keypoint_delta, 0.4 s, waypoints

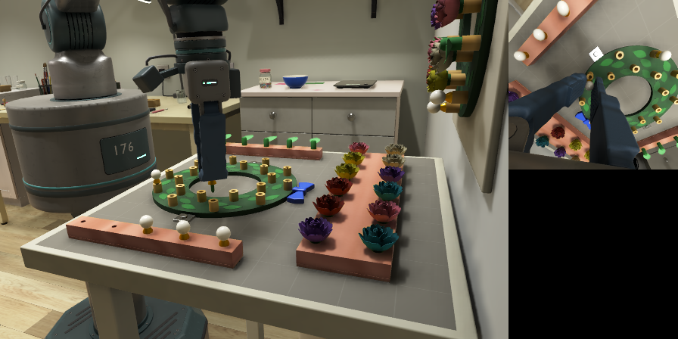R -67 163 499, 0 100 0, -24 0 97, 13. Camera 1024, -2 31 95, 100 5 0

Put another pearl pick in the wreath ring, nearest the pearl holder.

R499503500499499505501499496
